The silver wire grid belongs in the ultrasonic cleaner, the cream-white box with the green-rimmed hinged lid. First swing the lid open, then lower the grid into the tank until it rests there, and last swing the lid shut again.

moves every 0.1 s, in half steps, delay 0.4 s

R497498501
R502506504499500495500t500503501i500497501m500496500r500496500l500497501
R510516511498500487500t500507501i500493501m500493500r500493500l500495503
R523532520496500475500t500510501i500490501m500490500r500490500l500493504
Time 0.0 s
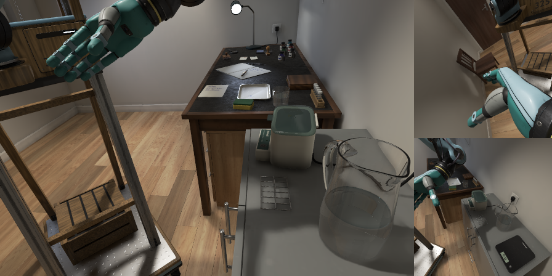C530 R448514349459539417417523551096t515488623i521606624m504606625r487607622l472604602e427433414

R531544530495502465500t500511500i500490500m500489500r500490500l500494503
R537554536493504456500t500511500i500490500m500489500r500489500l501494503
R540556538495506453500t500511500i500490500m500489500r500489500l501493503
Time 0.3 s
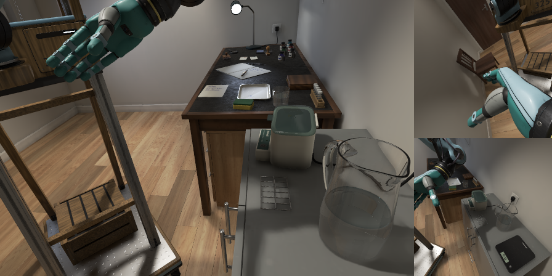C530 R448514349460539417417523551096t515488623i521605624m504606625r487606622l472604603e427433414

R543556542496508451500t500511500i500489500m500489500r500489500l500492503
R542554543498510452500t500511500i500489500m500489500r500489500l500491502
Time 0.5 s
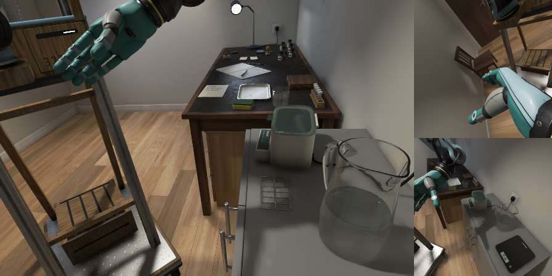C530 R449517350462540417419528551089t515495624i521598626m504600625r488600622l472600605e427433414

R543552544498512452500t500511500i500489500m500489500r500489500l500490501
R543550544498514452500t500510500i500489500m500489500r500489500l500490500
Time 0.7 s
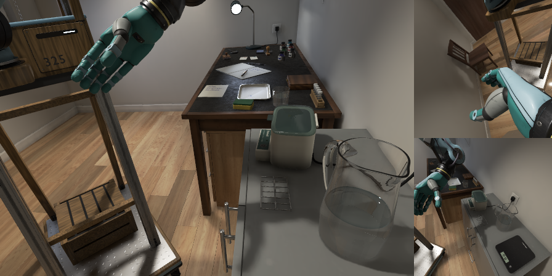C530 R453522353466543416423539551076t515501624i521592625m504592625r488593622l472596607e427433415

R543550544500516453500t500509500i500489500m500489500r500489500l500490499
R542548546501518454500t500509500i500494500m500495500r500495500l500490499
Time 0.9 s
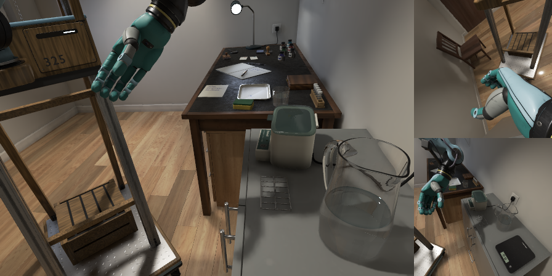C530 R457527356470546416431550552062t515508624i521585626m504586625r488586622l473591609e427432416

R543546544503518455500t500502500i500495500m500495500r500495500l500491500
R542544546503520455500t500503500m500497500r500497500l500496500e497496512
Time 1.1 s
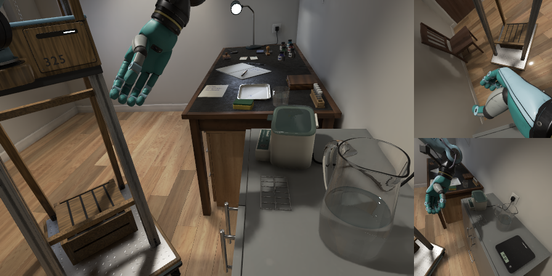C530 R461532360474549417440559554049t515515624i521578626m504579625r488579622l473584610e426432417

R542542546505522456500t500500499m500499500l500497500e497496512
R544538547507524457500t500508498i500496499m500498499e498496511
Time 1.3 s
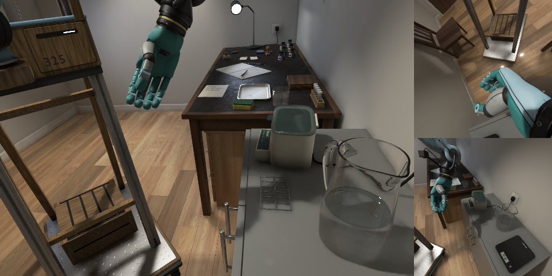C530 R465536364477552418452567556036t515520624i521572626m504572625r488572622l473578609e426431418

R542536546508524458500t500501500i500499500m500499500
R542534546508526458500i500499500
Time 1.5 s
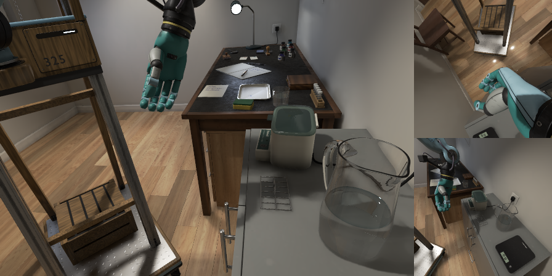C530 R469541368480555419464573558029t515524624i521569626m504569625r488570622l472572609e426431418

R542534546507526460500t501504499i500497499m500498499
R542532546509528461500t500500501i500501500m500499500
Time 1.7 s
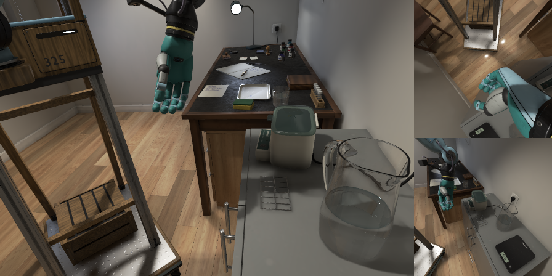C530 R473545372482558421477576561027t515525624i521567626m504567625r488567622l472570609e426431420

R542530546511528462500m500501500
R541528545512528460500m500501501
